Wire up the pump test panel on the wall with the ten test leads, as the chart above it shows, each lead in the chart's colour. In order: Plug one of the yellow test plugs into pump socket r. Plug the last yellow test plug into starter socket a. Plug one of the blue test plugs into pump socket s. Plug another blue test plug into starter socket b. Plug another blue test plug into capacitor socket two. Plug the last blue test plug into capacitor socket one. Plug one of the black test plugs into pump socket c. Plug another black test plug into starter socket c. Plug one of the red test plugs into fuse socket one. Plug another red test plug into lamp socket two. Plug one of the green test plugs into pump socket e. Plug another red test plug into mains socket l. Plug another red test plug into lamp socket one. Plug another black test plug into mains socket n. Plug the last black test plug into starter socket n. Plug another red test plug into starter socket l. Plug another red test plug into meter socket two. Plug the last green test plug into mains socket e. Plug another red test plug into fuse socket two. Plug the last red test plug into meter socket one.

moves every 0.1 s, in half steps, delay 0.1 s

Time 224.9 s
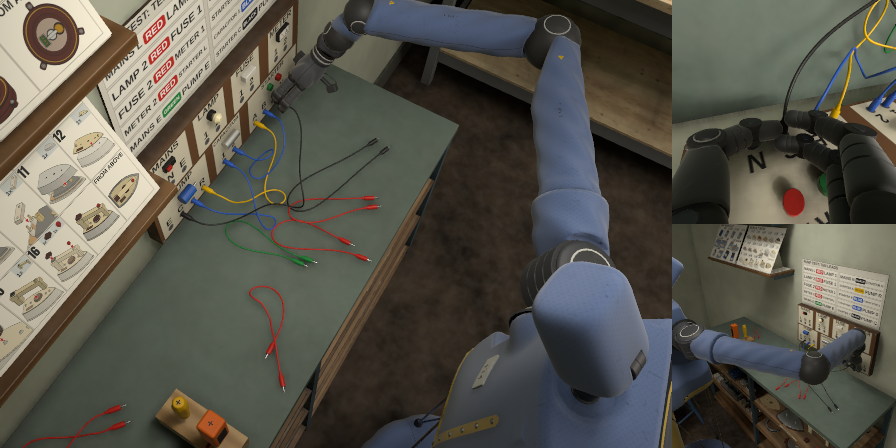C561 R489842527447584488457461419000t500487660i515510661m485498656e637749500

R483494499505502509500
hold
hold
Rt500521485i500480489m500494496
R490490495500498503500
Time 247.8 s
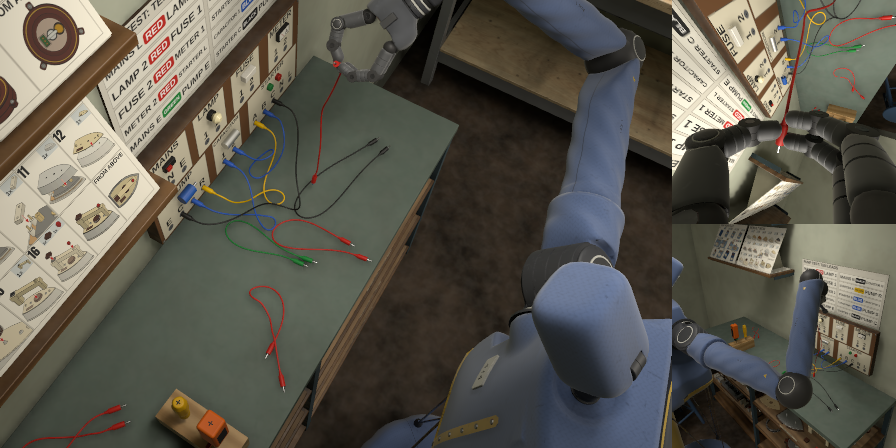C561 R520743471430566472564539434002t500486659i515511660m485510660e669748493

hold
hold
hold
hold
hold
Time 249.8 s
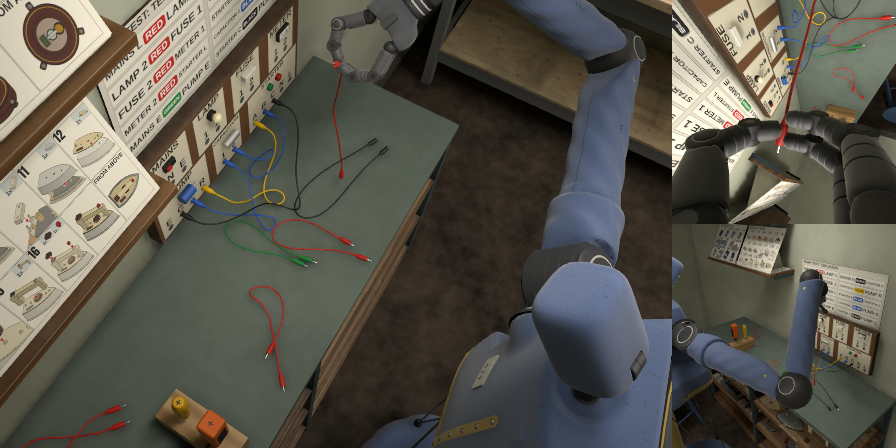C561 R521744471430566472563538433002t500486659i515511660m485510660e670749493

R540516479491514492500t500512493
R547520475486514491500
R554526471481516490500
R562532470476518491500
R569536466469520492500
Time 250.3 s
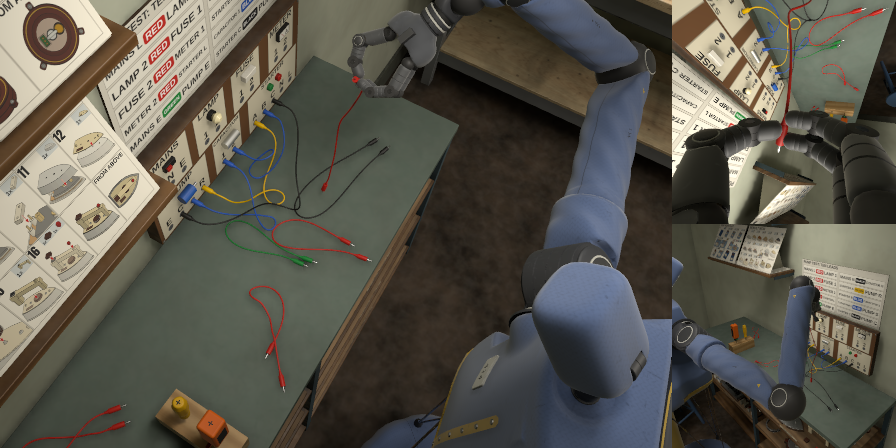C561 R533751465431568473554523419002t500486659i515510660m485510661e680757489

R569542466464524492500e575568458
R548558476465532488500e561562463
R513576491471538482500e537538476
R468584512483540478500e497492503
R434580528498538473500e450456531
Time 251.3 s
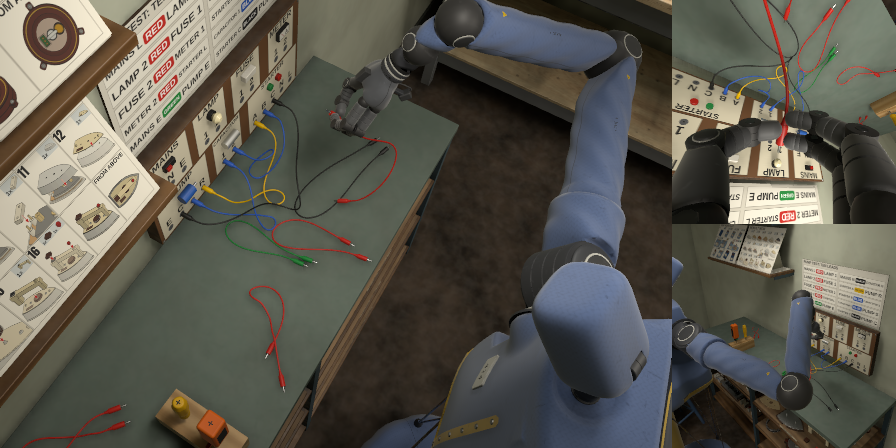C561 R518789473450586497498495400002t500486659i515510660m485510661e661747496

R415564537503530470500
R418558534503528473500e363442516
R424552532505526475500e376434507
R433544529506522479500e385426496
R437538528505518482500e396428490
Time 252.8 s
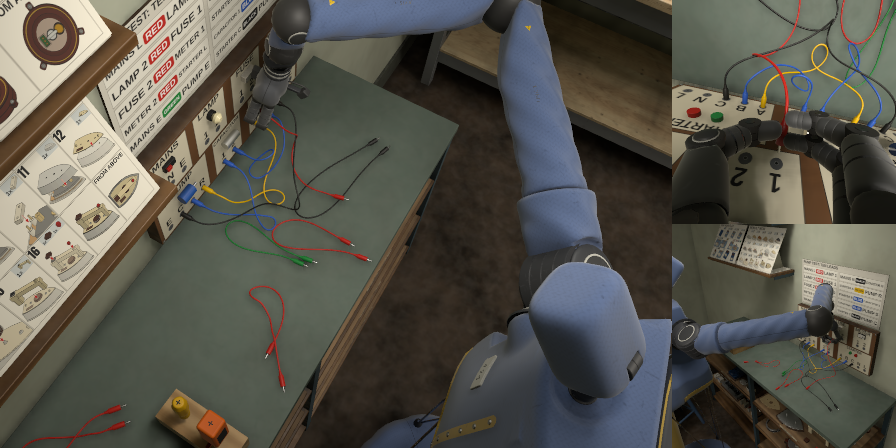C561 R479812494481598511466504406002t500486659i515510660m485510661e603718495

hold
hold
hold
R496488498
R490484501
R486486502
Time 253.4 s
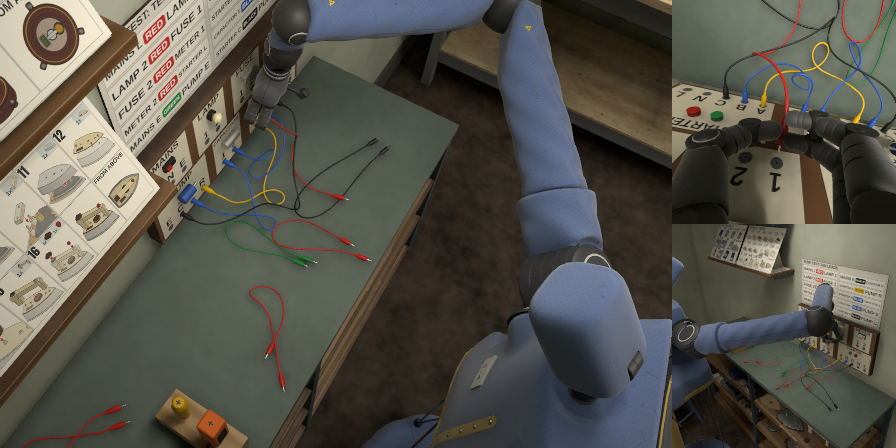C561 R478811494480597511466504406002t500486659i515510660m485510661e602718495

R486494505
R488498505
R491500502
R496498501
R497496500
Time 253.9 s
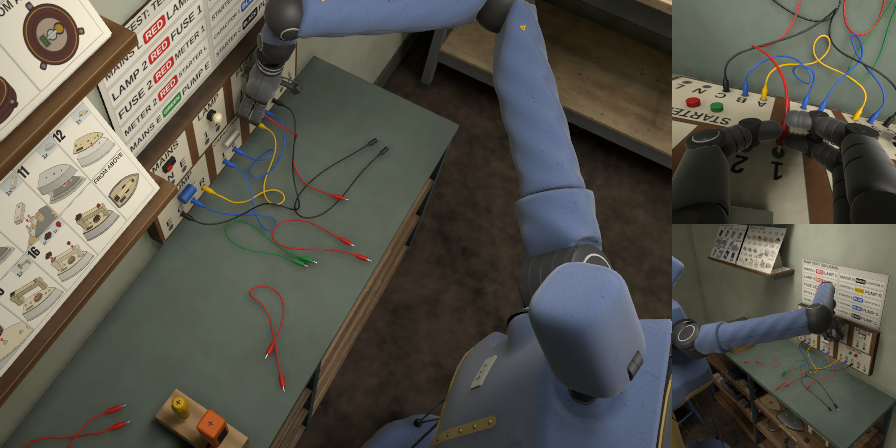C561 R475811496481597511466504406002t500486659i515510660m485510661e599717494

R499496498
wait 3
R500496497
R499496498
hold
hold
R500496497
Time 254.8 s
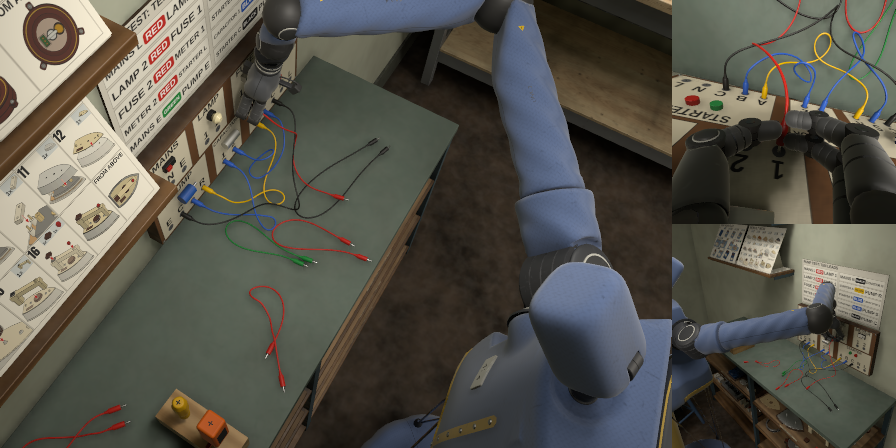C561 R474811496480597511466504406002t500486659i515510660m485510661e599717494

hold
hold
R499496498
hold
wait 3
R499494498
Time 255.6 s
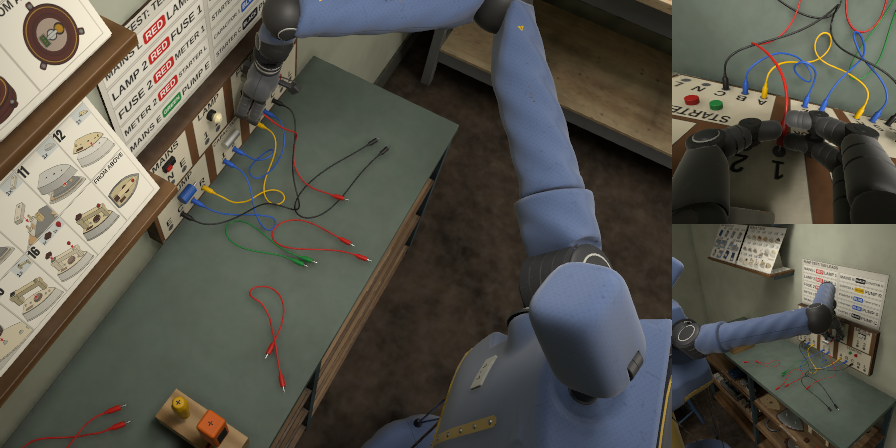C561 R474811496480597511466504406002t500486659i515510660m485510661e598717494

hold
hold
R497496497
hold
R499494498
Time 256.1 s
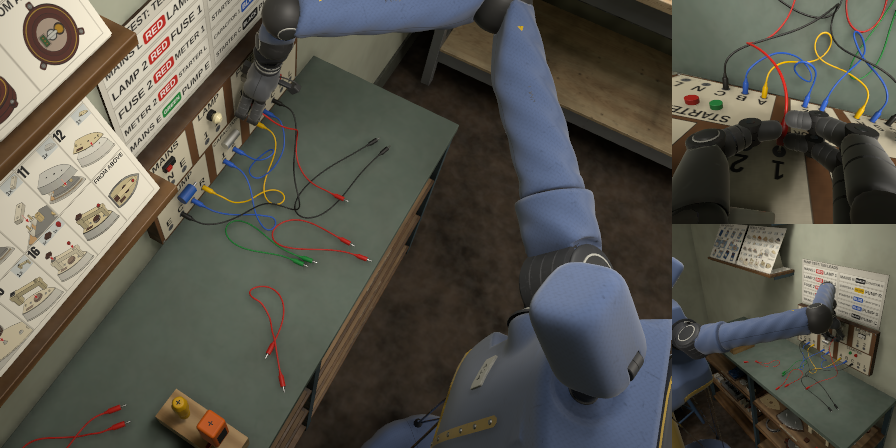C561 R474811496480597511466504406002t500486659i515510660m485510661e598718494

R499494498
hold
hold
R497492497501502502500
R497490497500504503500t500509494i500493496m500491495
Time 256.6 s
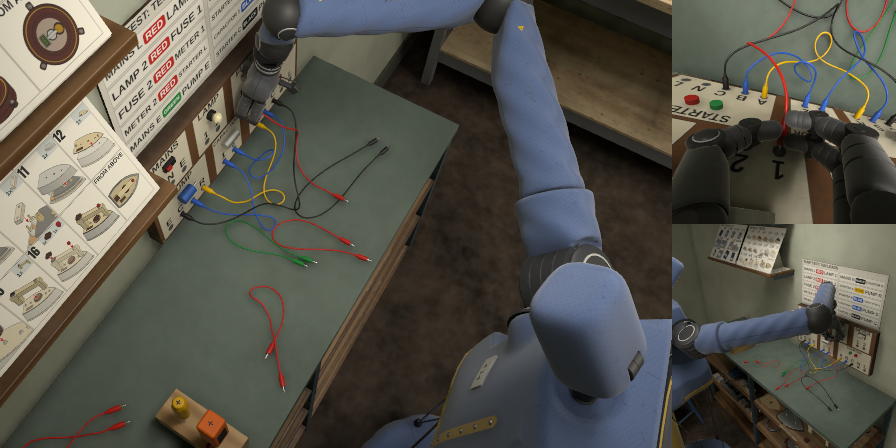C561 R474811496480597511466504406002t500486659i515510660m485510661e598718494

R497488497499508508500t500508495i500494497m500492496
R496486495501512513500m500493496e524506506
R496484495501514513500t500507496i500495498m500493497
R495484497502512511500
R495486497502508509500t500507496i500496498m500493496
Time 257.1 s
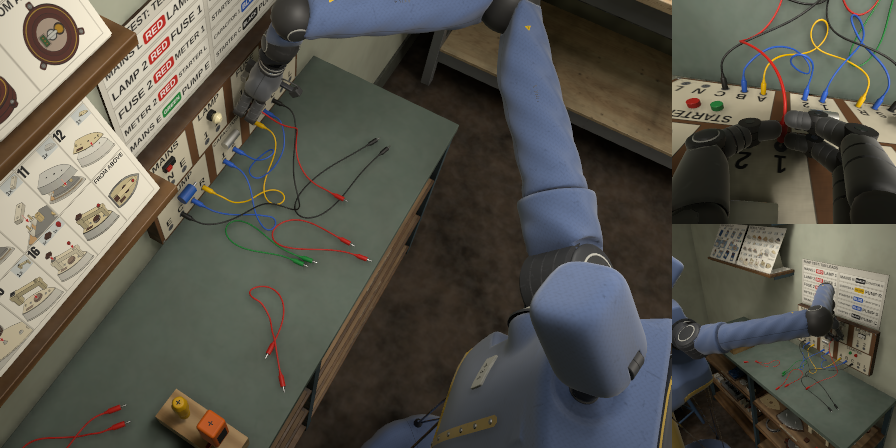C561 R473809496473595514456501410002t500486660i515510660m485511662e603719495

R496488498502506506500
R496490498
R496492498
R496492498t500507496
hold
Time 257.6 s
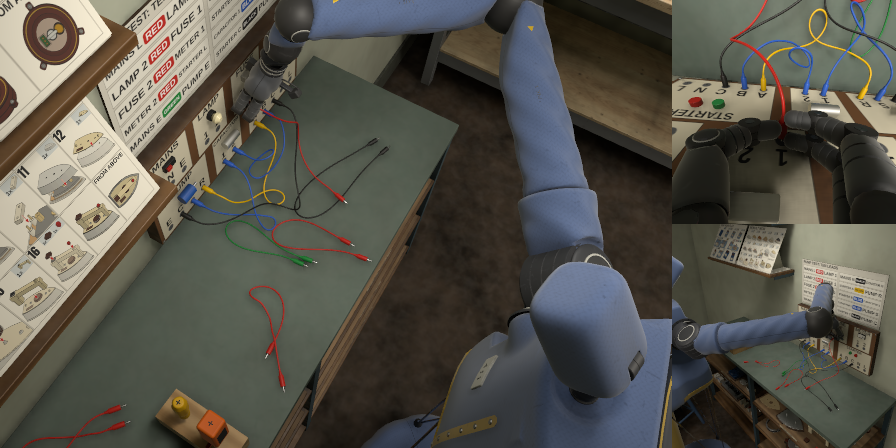C561 R472808497471595515454501411002t500485660i515509660m485511662e604719495

hold
hold
hold
R499494496t500508495i500495498m500492496
R496494495t500514491i500491495m500488493
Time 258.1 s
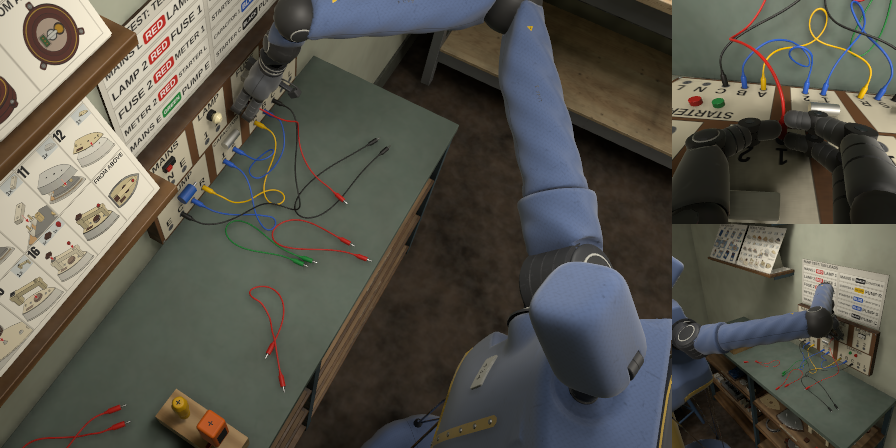C561 R472808497472595515454501411002t500485660i515509660m485511662e604719495

R495492497500500503500t500520486i500486492m500483489
R492490497501500504500t500521485i500485491m500482488
R490488498504500507500
R489488496506498510500
R490488498506498513500t500522484
R489490499506498513500
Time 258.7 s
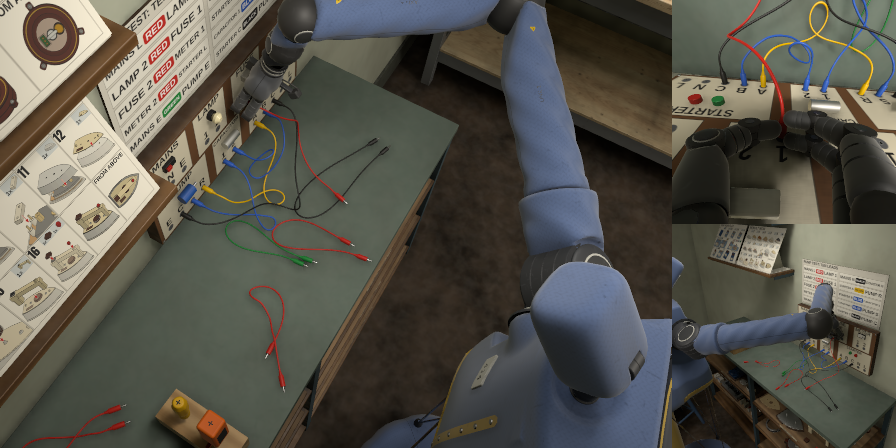C561 R472808497467593518454500411002t500485661i515509660m485510662e607720496

R489492499506500513500
R487492498506500513500
R490494495506498513500i500484491m500490495
R489494496506498510500
R489494496504498507500
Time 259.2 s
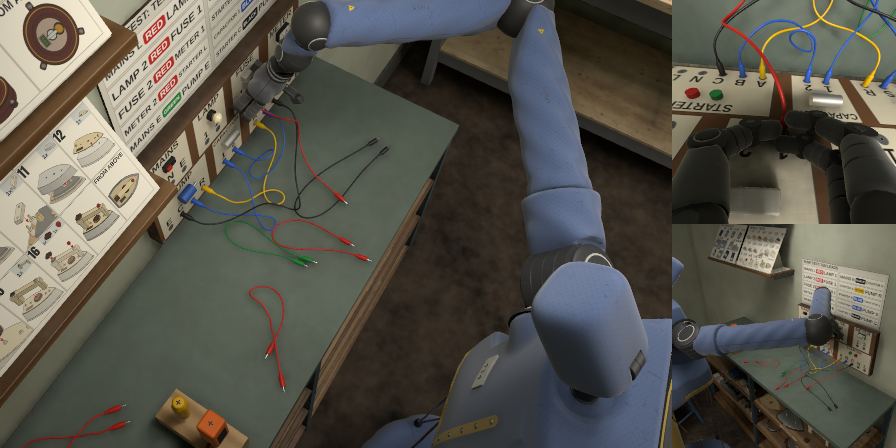C561 R471807497458588522453500412000t500486661i515510660m485498655e612724497

hold
R487494498
hold
R489494496
R496496495
R502496496
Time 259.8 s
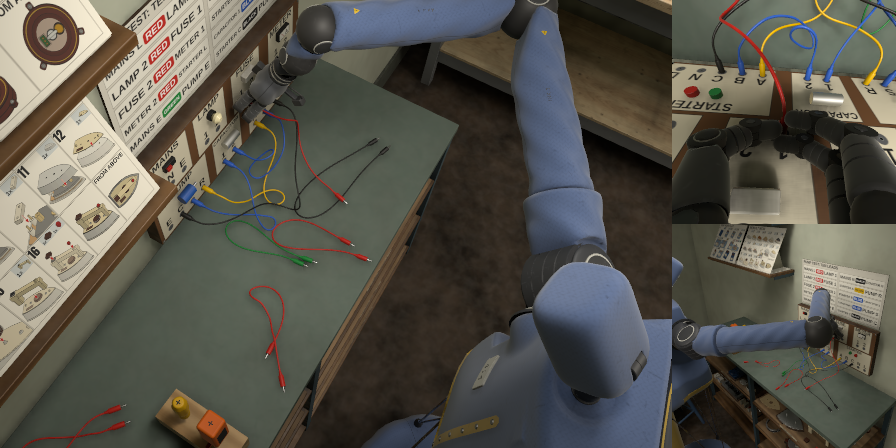C561 R471808497457587523453500412000t500486661i515510660m485498655e613724498

R505496496
hold
Rt500522484i500482490
hold
Ri500483490
Rt500514489i500489493m500501499
Rt500501495i500501497m500513503
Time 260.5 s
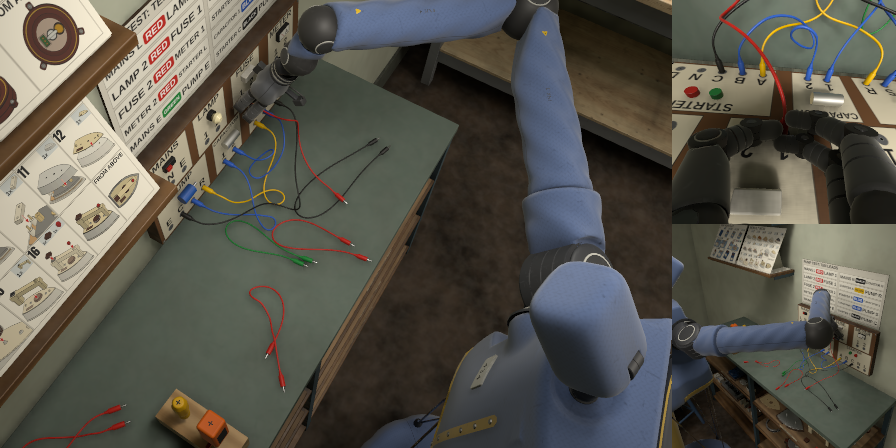C561 R471808497456587523454500411000t500487661i515510661m485499655e615725498

Rt500491499i500510499m500517503
Rt500489500i500512500m500515504
Rt500489500m500514503
Rt500496500i500505501
Ri500501500
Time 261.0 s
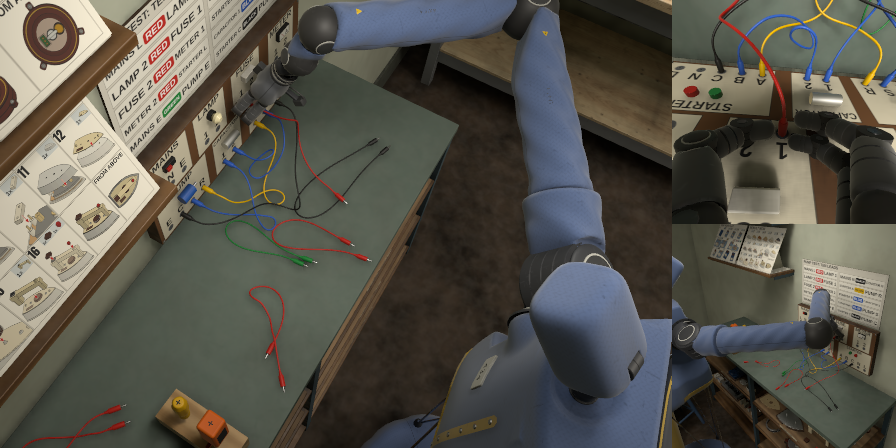C561 R471807497456587523454500411022t500476659i515522660m485519660e615725498

Rt500501500
hold
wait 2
R511480491
R524464485e520490499
R539454474
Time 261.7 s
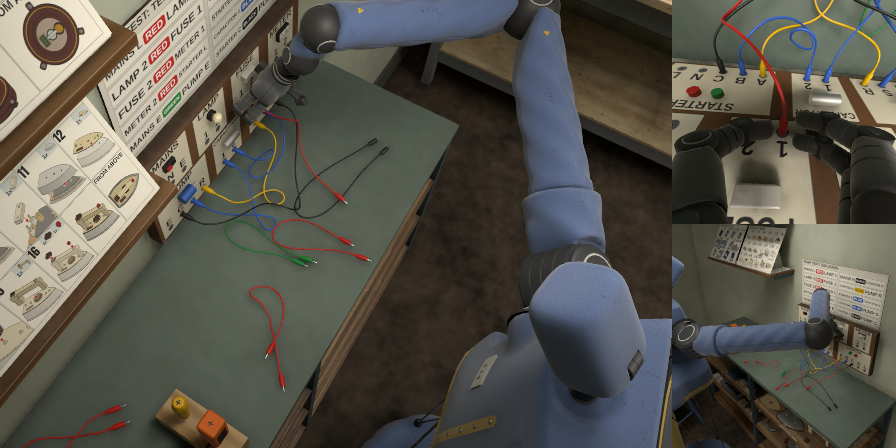C561 R473804496456587523454500411023t500477659i515522660m485522660e617724498

R552454468502498499500
R563468463505486493500
R568486462508472488500
R562508467511454482500e541514501
R553526472516442478500e530512501
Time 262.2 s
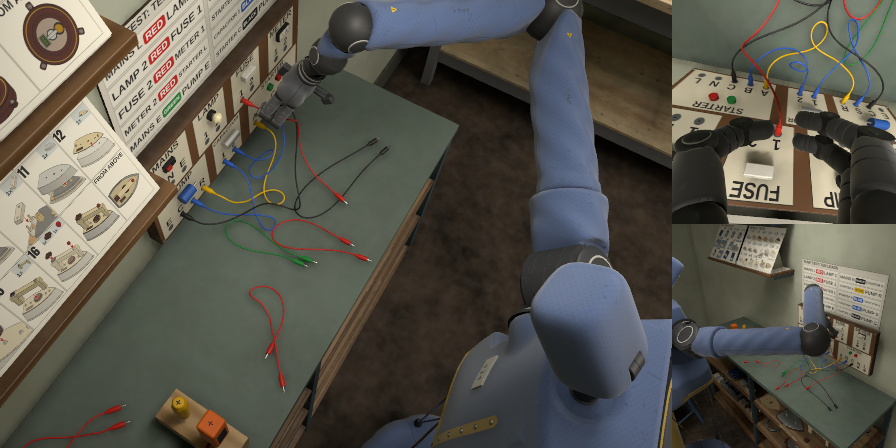C561 R489799488458588519473508404023t500477659i515522660m485522660e629726498

R545538479520436477500
R541542480521436479500
R540542481520436480500
R540542481518436481500
R542544482518436481500e516512500
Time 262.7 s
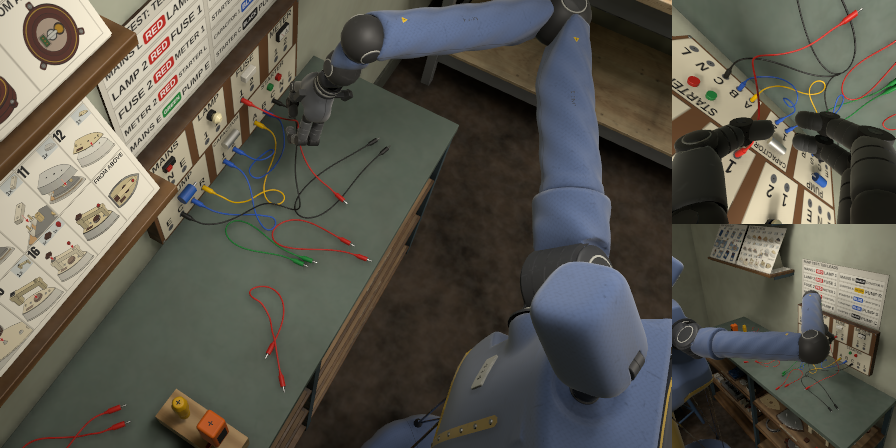C561 R500811483465593513533525409023t500477659i515522660m485522660e634730499

R542542482517436483500
R541540480514438483500
R541544480514436483500
R540544481514434483500
R541542480512434484500e508512501
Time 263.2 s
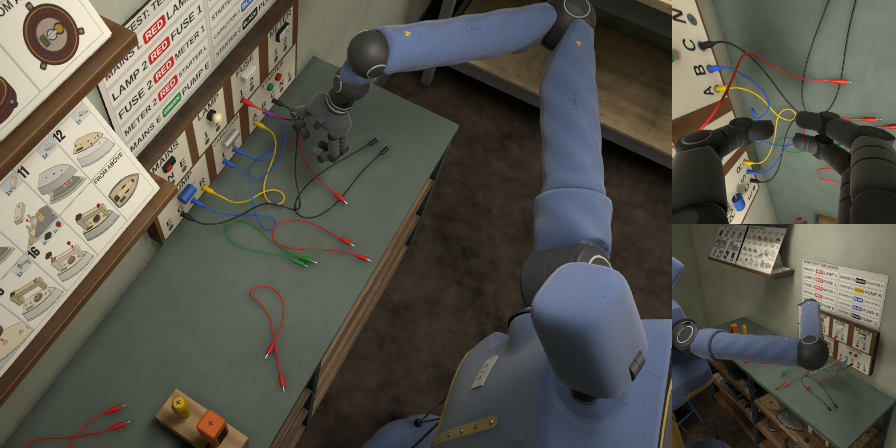C561 R511823479474596508581526448023t500477659i515522660m485522660e637733499

R541542480510434484500e508506501
R541542480508432482500
R541544480508430482500
R541544480507430483500
R541544480505430485500
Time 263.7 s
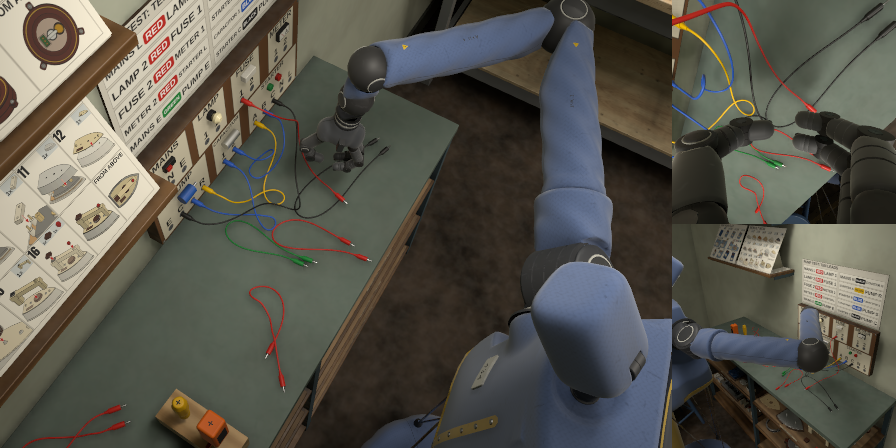C561 R522835474486599502599514509023t500477659i515522660m485522660e637735499

R540542481504432486500e498506501
R538540483502436487500e494500500
R534536484502442487500e494504502
R529536485502450490500e494508502
R524538487501458492500
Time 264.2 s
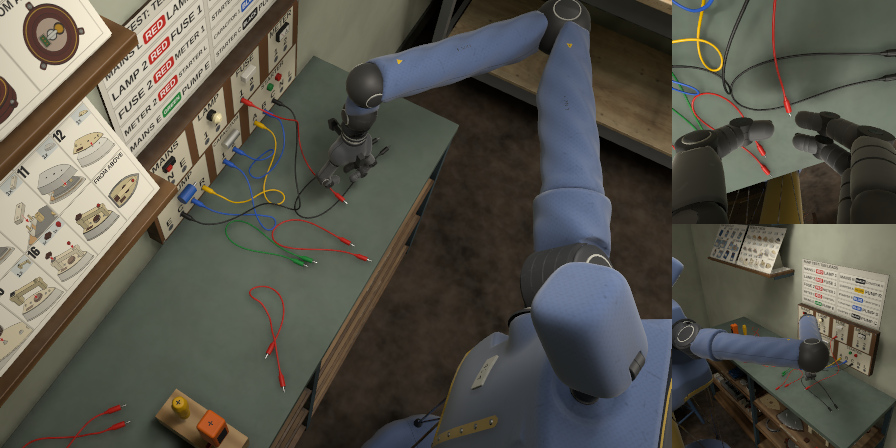C561 R532847470497600500579503561023t500477659i515522660m485522660e635736499

R518540490502468493500
R512540492502480496500
R506530495502490499500
R505518496
R502508496
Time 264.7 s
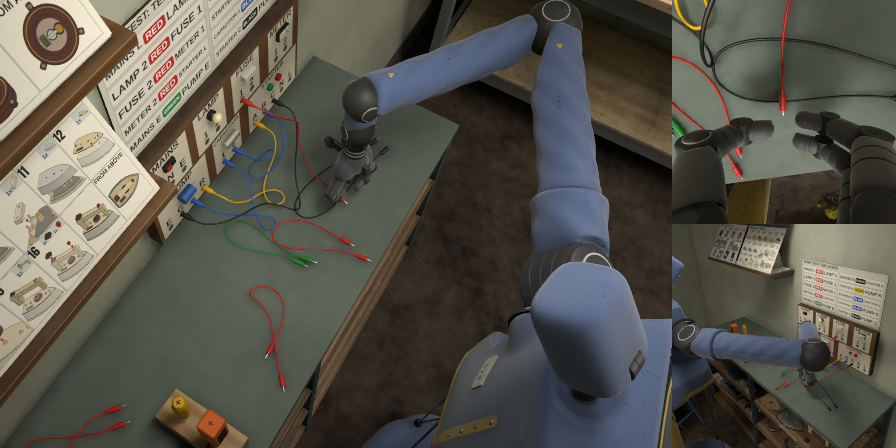C561 R535856469500600500568500574023t500477659i515522660m485522660e632738500

hold
hold
R502496499
hold
hold
R493508504504498505500
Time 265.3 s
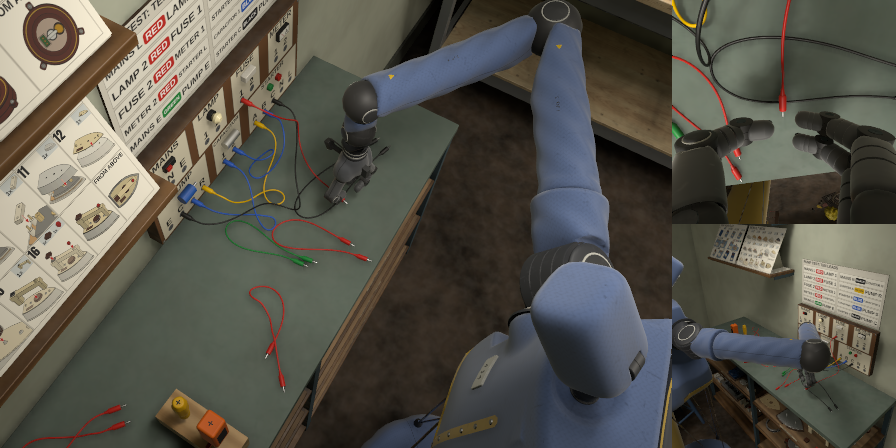C561 R535857469500600500568500573023t500477659i515522660m485522660e632738500

R485522510509494511500
R482530513512492514500e514532501
R482532513513492515500e517536501
R487534509511494512500e521536503
R494530505507496508500e514532501
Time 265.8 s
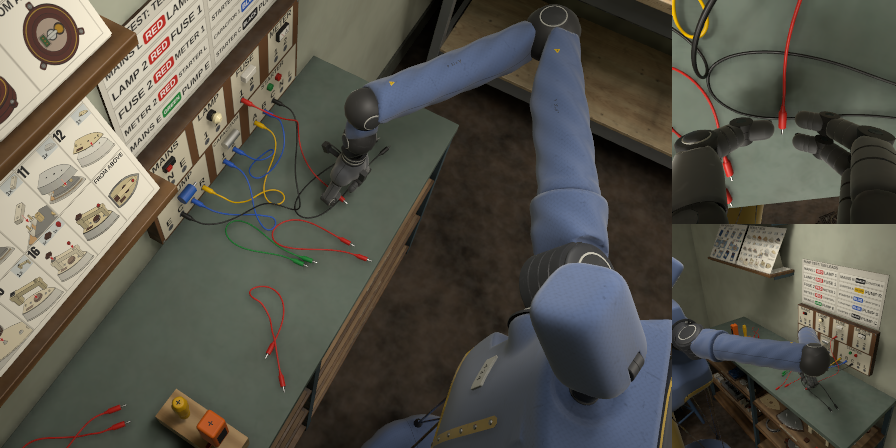C561 R530864472491599508564500577023t500477659i515522660m485522660e634744500

R497528500502498506500
R499522498
R500514497
R502510496
hold
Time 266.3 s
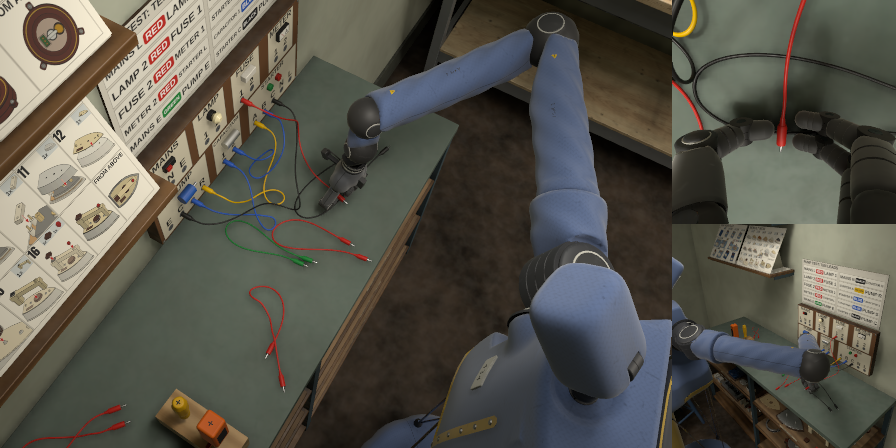C561 R529870473488599510563500578023t500477659i515522660m485522659e634747500

R502504496
hold
hold
Rt500505500i500496500m500502502
Ri500495500
Rt500505500i500495500
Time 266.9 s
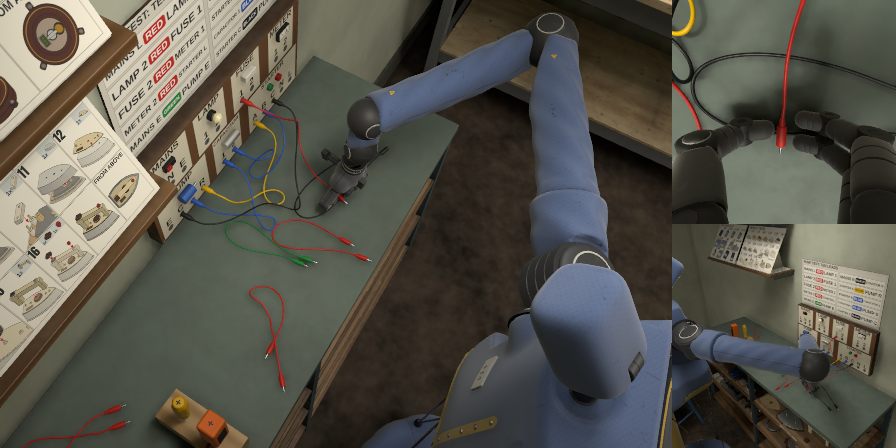C561 R529870473488599510563500578020t500479659i515520660m485522658e634747501

Rt500503500i500495500
Rt500503500i500495500
Rt500503500i500495500
Rt500503500i500495500
Rt500503500i500495500
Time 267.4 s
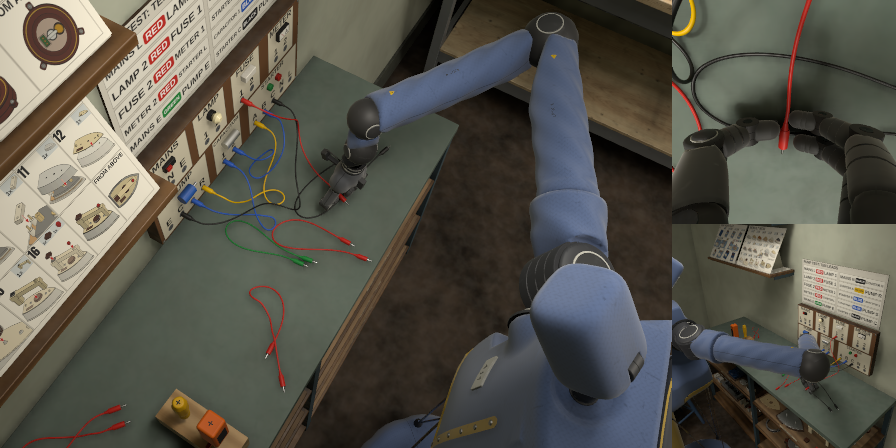C561 R529870473488599510563500578011t500484659i515513660m485522658e634747500

Rt500503500i500495500
Rt500504500i500495500
Rt500499499i500499499
Rt500503498i500497498m500498501
Rt500507495i500494496m500495499
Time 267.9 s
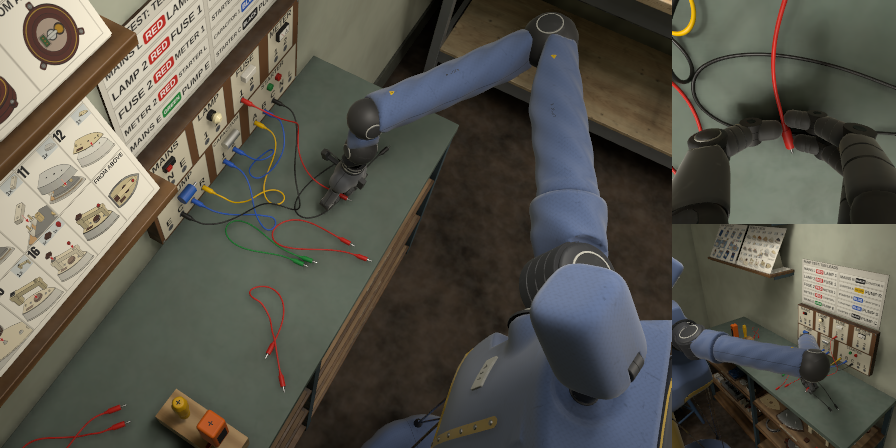C561 R529870473488599510563500578007t500486659i515509661m485523658e634747500

Rt500509495i500492496m500493499
Rt500508495
R502494496
R502486496m500494499
R502480496
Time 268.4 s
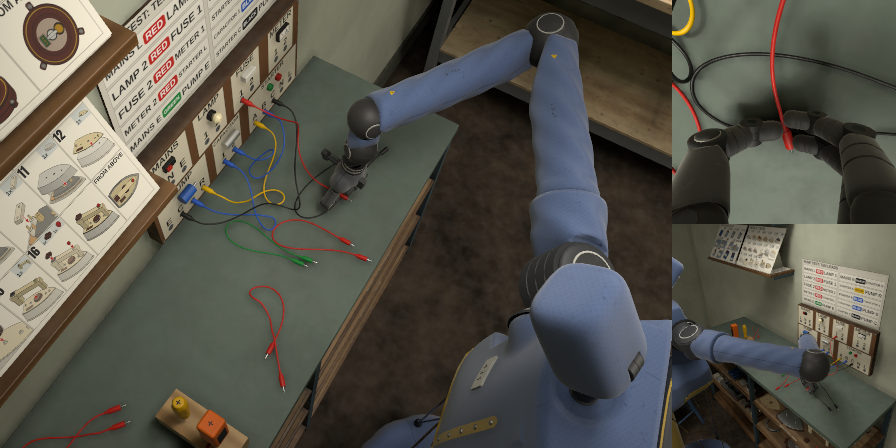C561 R529870473488599510563500578004t500488658i515508660m485521659e635747500

R502474499
R502470499
R500468497
R502476496
hold
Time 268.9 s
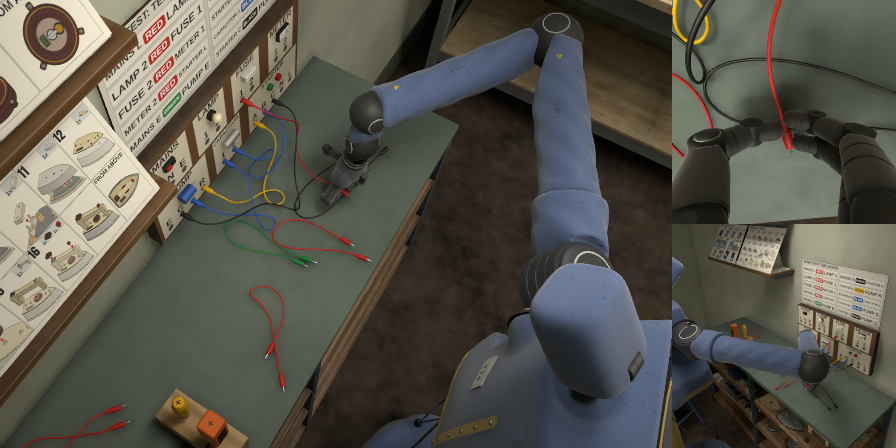C561 R529864473487599509563501578004t500488658i515508660m485521659e637746500

hold
hold
R494496502499500496500
R487496509495500491500
R482496513491500489500
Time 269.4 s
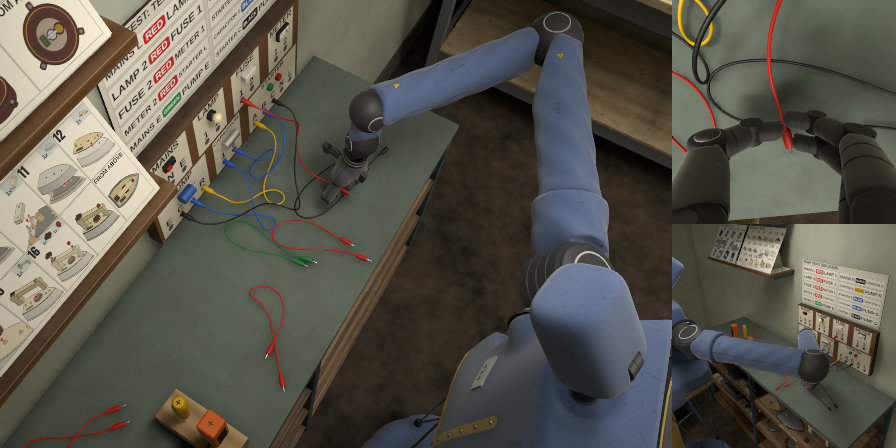C561 R529863474489599509563500578004t500488658i515508660m485521659e633745500

R480498517491500489500
R480506517491500489500
R482518513492500488500
R490524506e460496500
R497526503497500497500
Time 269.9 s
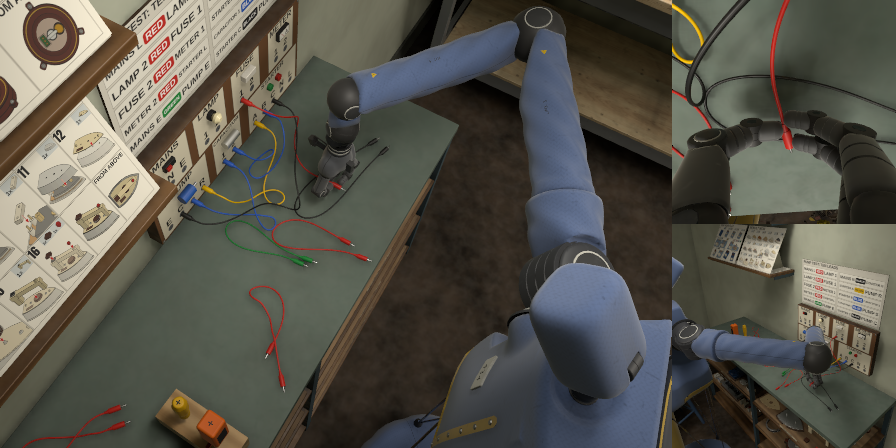C561 R524866478500600500563500578004t500488658i515508660m485521659e622743501

R502522499
R503520497
R500514497
R500510497
R500508497
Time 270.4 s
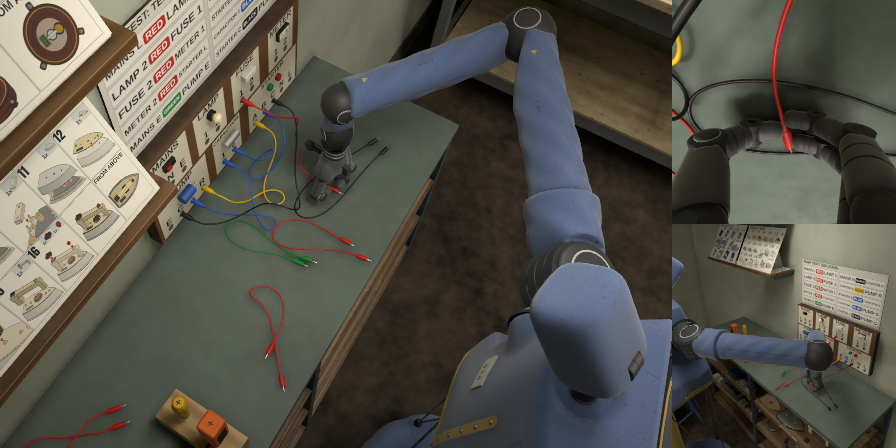C561 R524871478500600500563500578004t500488658i515508659m485521659e621744501

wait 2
Rt500506497i500495498m500495499
Rt500499499i500502500m500497500
Rt500492501i500511501m500500501
Rt500489502i500514502m500501502
Rt500489503i500514503
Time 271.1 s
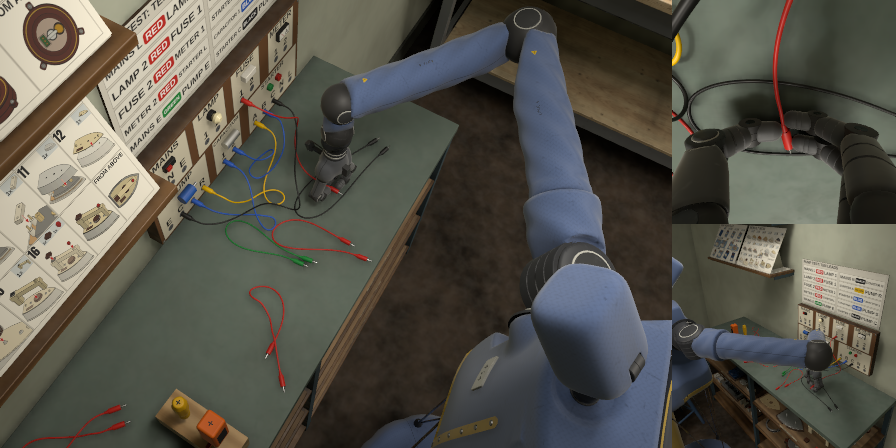C561 R524872478500600500563500578009t500485656i515512658m485520658e621745501

Rt500490503i500512503m500502503
Ri500510502m500502503
Rt500494503i500509503
Rm500503504
hold
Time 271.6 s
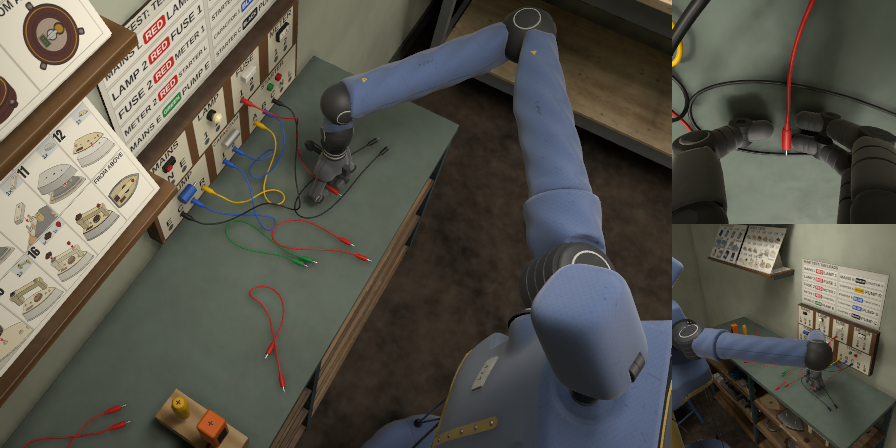C561 R524871478500600500563500578023t500476658i515523659m485520659e621744501

Ri500504503
Rt500501500i500502501m500501501
Rt500504499i500499500m500499500
R503504497t500506498i500497499m500497499
R506498495t500507498i500496499m500496499
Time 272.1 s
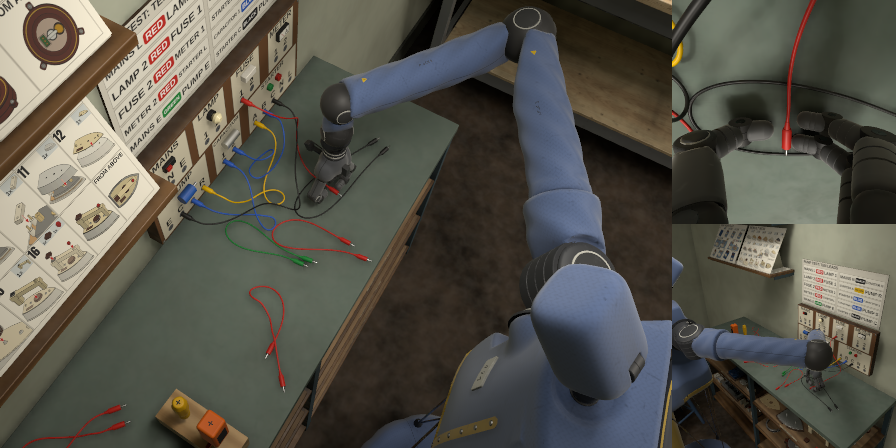C561 R524871478500600500563500578020t500479657i515523658m485520658e621745501

R506498492
R503502492t500496502i500500502m500504502
R502506496i500501503
Rm500506503
Rt500496502i500501503m500506503
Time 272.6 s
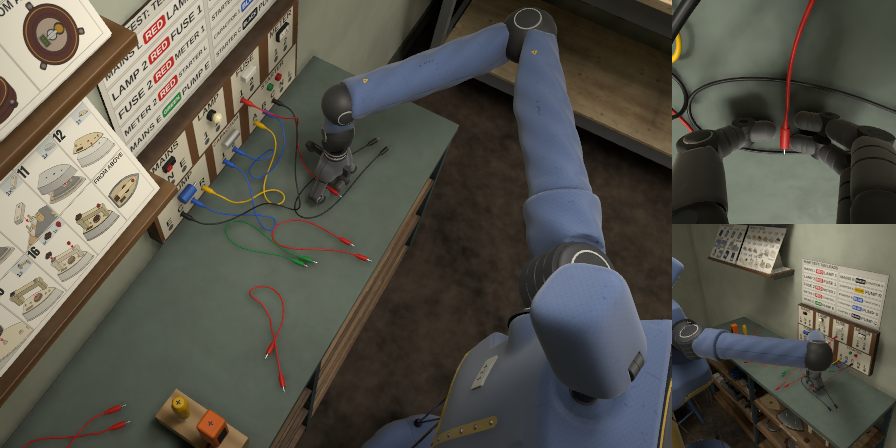C561 R524871478500600500563500578019t500479657i515521658m485519658e621745501

Rt500497502i500501503m500506503
Ri500502504m500506504
Rt500497503m500506504
Rt500504502i500497502m500498502
Rt500505501i500496501m500497501
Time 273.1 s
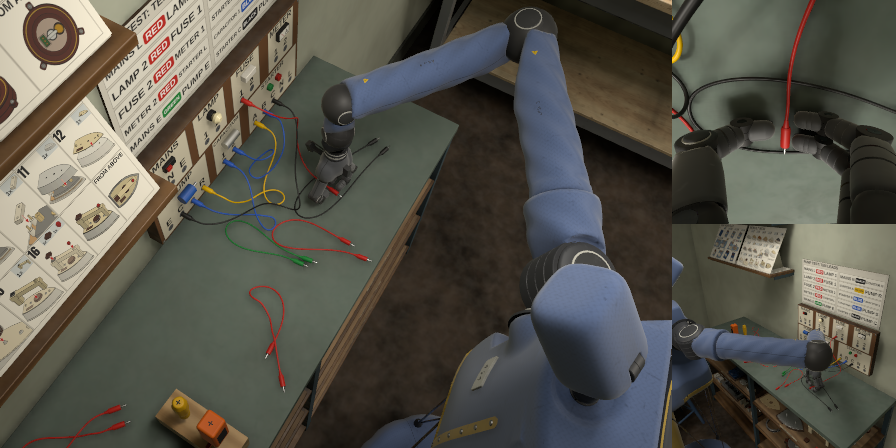C561 R524871478500600500563500578020t500478658i515521660m485521659e621745501

Rm500496500
Rt500504500i500495500m500496500
Rm500496501
Ri500496501m500496501
Rt500502501i500496501m500496501
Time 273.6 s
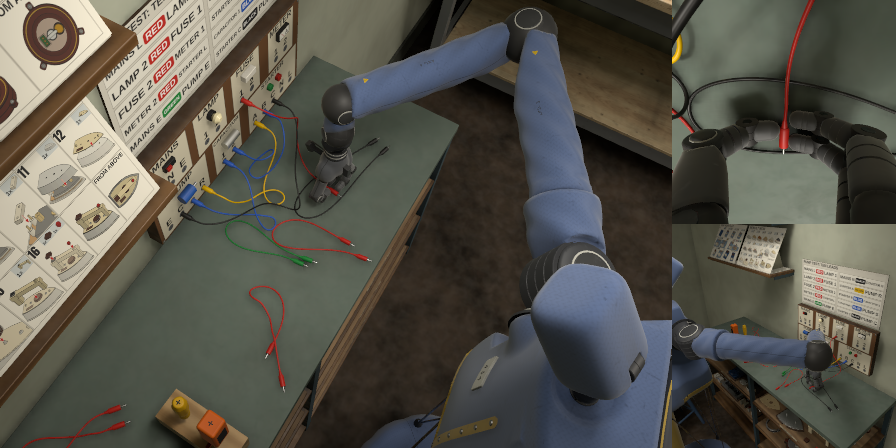C561 R524871478500600500563500578009t500484658i515514659m485516659e621745501

Rt500503501i500496501m500496501
Rt500498501i500496501m500501501
Ri500496501
Ri500496501
Ri500496501
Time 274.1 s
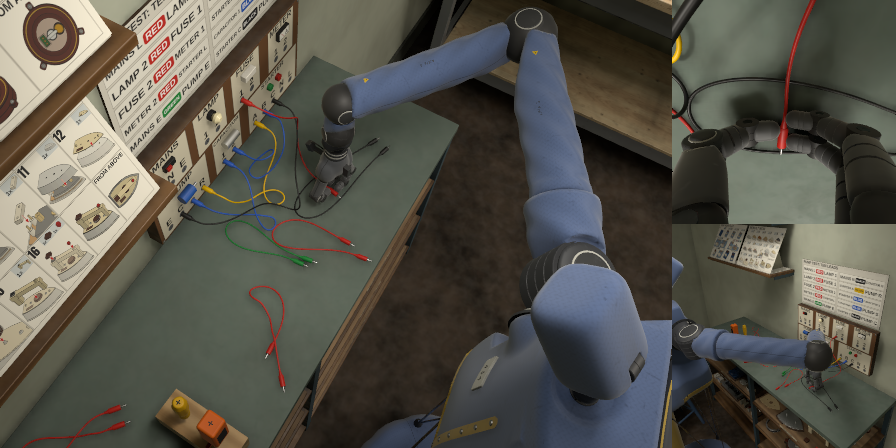C561 R524871478500600500563500578006t500483658i515510659m485514659e622745501

Ri500496501
Ri500496501
Rt500501500i500500501m500500501
Rt500505498i500498499m500497499
Rt500508496i500495497m500495498
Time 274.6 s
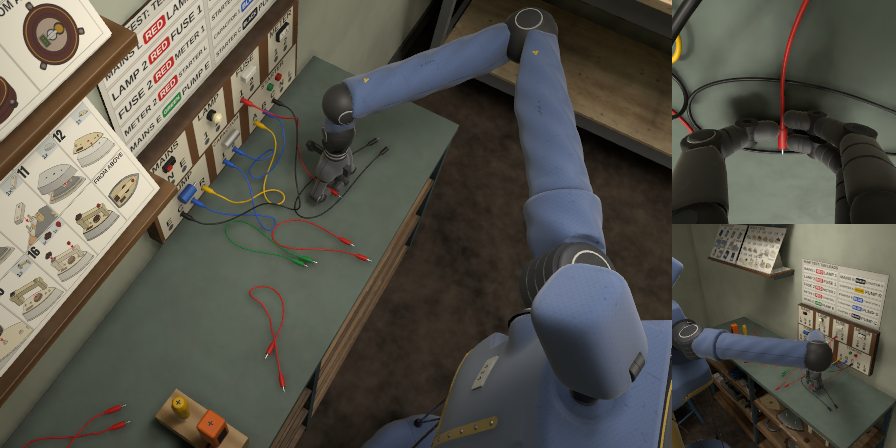C561 R524871478500600500563500578006t500483657i515509659m485514659e622745501

Rt500509496m500494498
R502502496
R502494496t500507497
R502486496t500506498i500495499m500495499
R502478496t500503499i500497499m500497499
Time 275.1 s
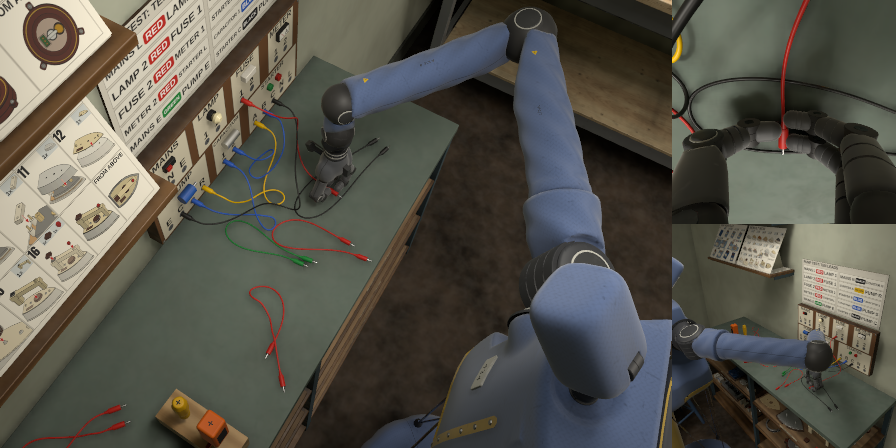C561 R524871478500600500563500578002t500486657i515508659m485513659e622745501

R502472496t500503499i500497499
R503466497t500504499i500496499m500496499
R502470499t500505498i500496498
R500482497i500495498m500495498
hold
